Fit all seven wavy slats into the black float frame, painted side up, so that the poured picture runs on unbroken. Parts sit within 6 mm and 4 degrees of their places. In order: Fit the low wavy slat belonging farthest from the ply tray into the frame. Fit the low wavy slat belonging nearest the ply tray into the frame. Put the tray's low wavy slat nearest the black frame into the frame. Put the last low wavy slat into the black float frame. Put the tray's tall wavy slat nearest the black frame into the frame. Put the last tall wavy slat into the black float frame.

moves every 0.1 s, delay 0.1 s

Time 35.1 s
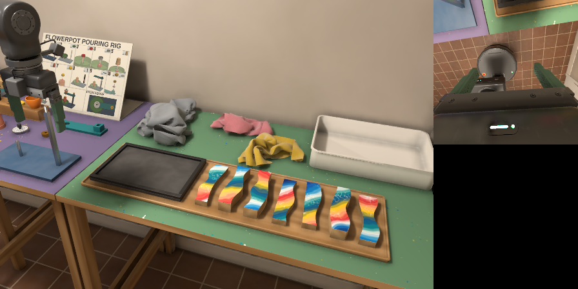C530 R400598435500600500593500463110e336516373

hold
B501498500
B502492500
R500500500 B504485500
B506477500
B509470500
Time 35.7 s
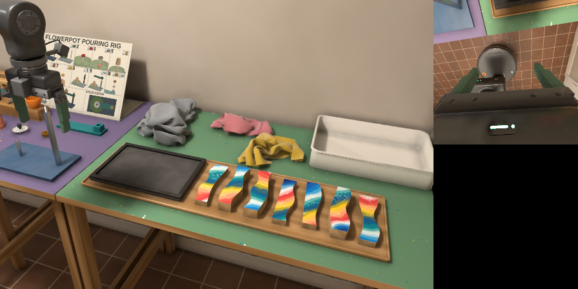C530 R406598435500600500593500463110e342516372

B511463500
B512456500
B513450500
B515446500
B517442500
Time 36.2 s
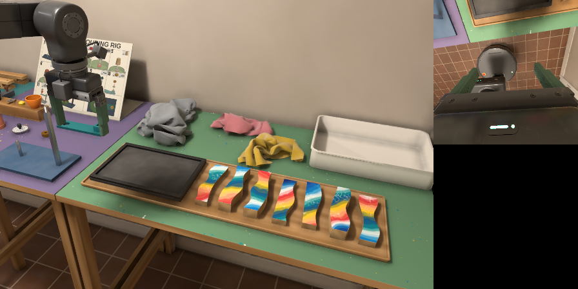C530 R432598432500600500593500463110e367516370

B518438499
B518434499
B518432500
B519432500
B519432500
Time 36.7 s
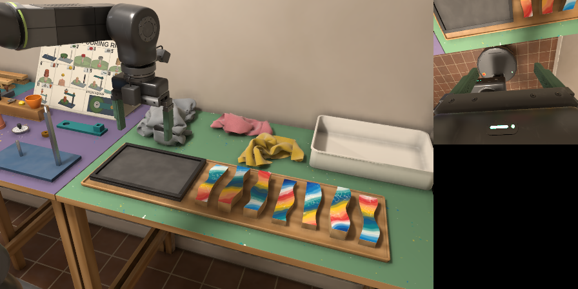C530 R469598428500600500593500463110e404516366

B519432500
B518434500
B518436500
B517439500
B516443500
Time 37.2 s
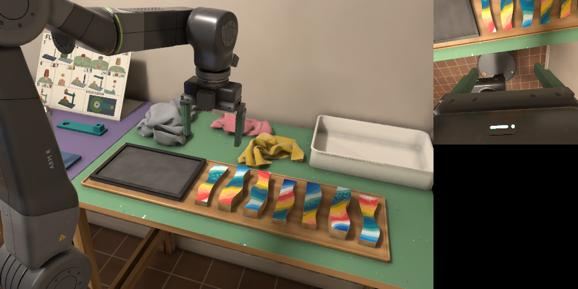C530 R502598424500600500593500463110e434516362

B514449499
B513454499
B511460500
B510466500
B508473500
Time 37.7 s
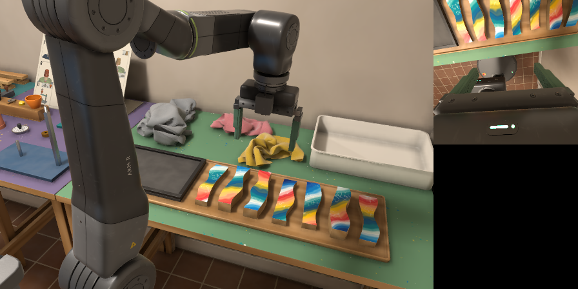C530 R531598421500600500593500463110e466516359

B505481500
B503489500
R498499499
hold
hold
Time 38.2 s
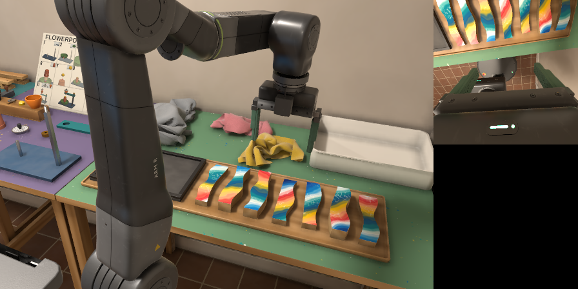C530 R536598420500600500593500463110e471516358

hold
R500501500500500500460
R503505503500500500460
R508510507500499500460
R515519514
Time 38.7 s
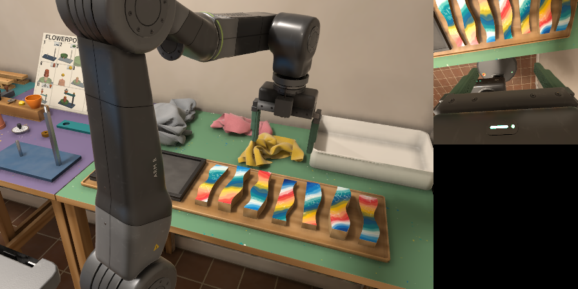C530 R538600422500600500593500463109e473517361

R521527519500498500460
R526534523500497500470
R529537525
R529538526500498499500
R529538526501497499500
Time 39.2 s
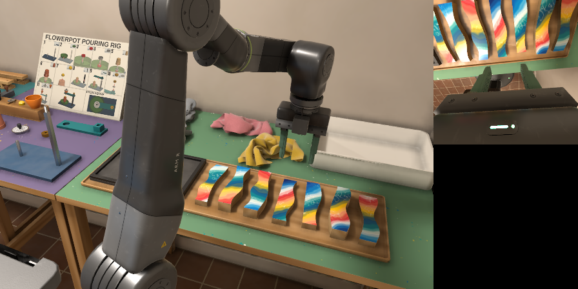C530 R552619434500600499594500467057e488522379

R529538526501497499500
R529537525500497499500
R527535523
R524530520501498500500
R517521515
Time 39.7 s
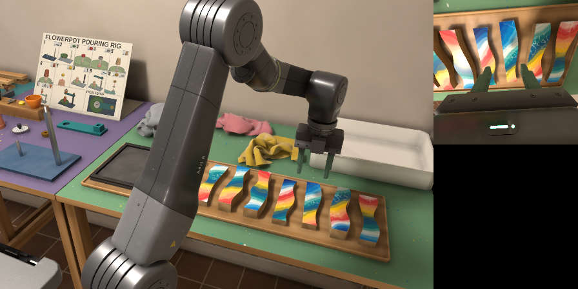C530 R567638448500600499596500472057e504534397

R510513509501499499500
R504506504
hold
R499499500500500500500
hold
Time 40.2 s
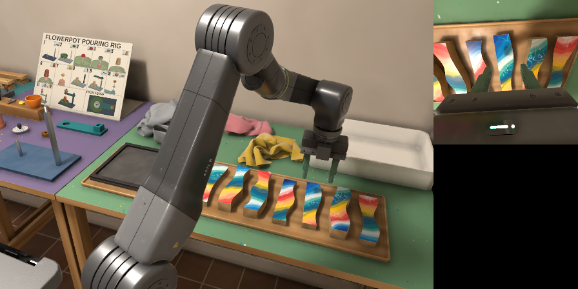C530 R570642450500600500596500472057e507537400

hold
hold
hold
R499498499
R498498499
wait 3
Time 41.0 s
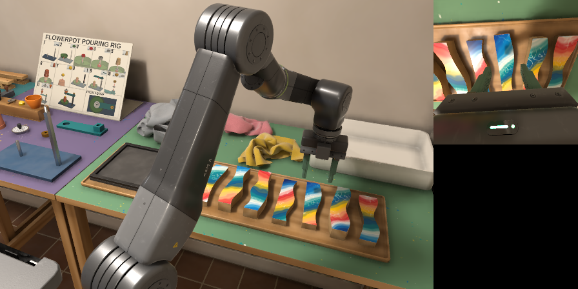C530 R570642450500600500596500472057e507537400

R499506499
R499514499
R499520500
R499523500
R499524500
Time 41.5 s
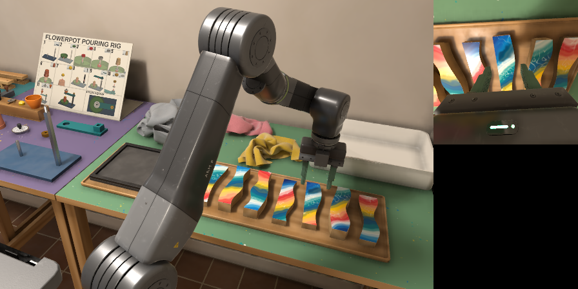C530 R570649451500600500596500472057e508539402

R500521499
R499516499
R499510499
R499504500
R499501499
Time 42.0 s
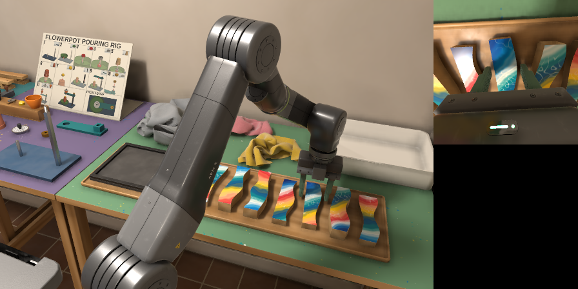C530 R570658451500600500596500472057e512543406

hold
R499499500500500500460
R499499500500500500460
R499499500500500500460
R499499499
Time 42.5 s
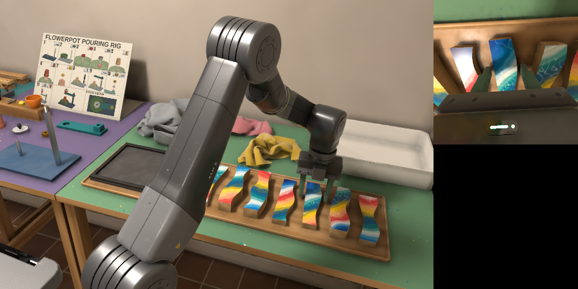C530 R570658451500600500596500472056e512543406

R499499499500500500460
R499499499500500500490
R499499499500500500490
R499499500500500499490
hold
hold
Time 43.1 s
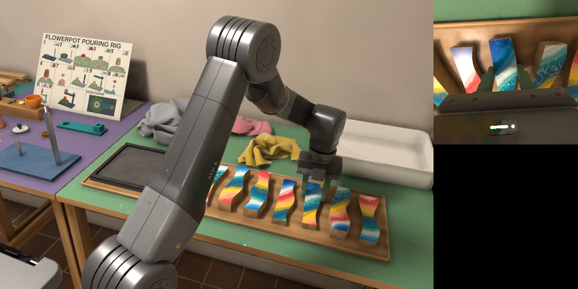C530 R570658451500600500596500472043e511543406

hold
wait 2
R500492499
R499484499
R495475501
R488470503
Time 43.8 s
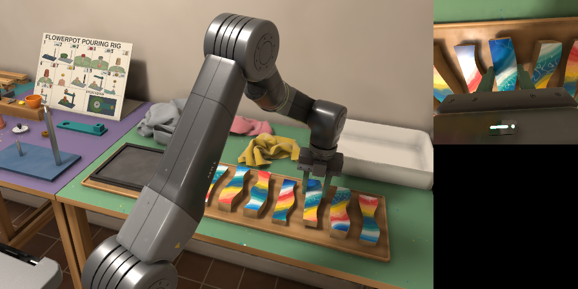C530 R569652451500600500596500472043e509540404

R475473507
R462480512
R451489517501500500500
R444496518
R441499519501501500500
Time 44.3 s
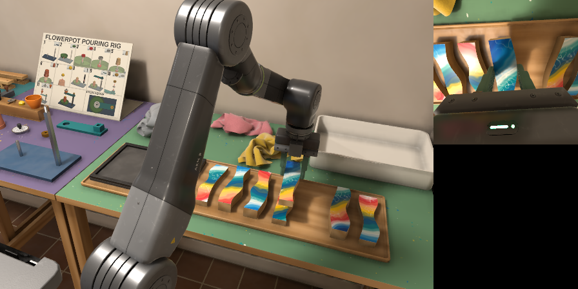C530 R548644458501600501596499472043e495533401

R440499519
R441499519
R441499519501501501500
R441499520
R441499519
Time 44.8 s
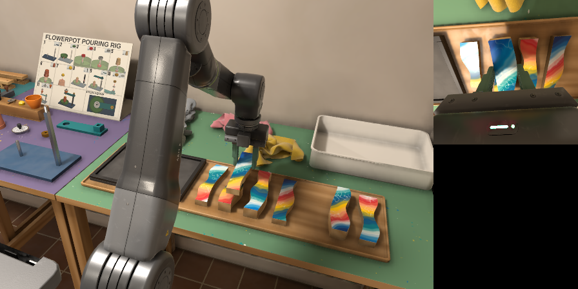C530 R516644469501600502596500471043e480530402

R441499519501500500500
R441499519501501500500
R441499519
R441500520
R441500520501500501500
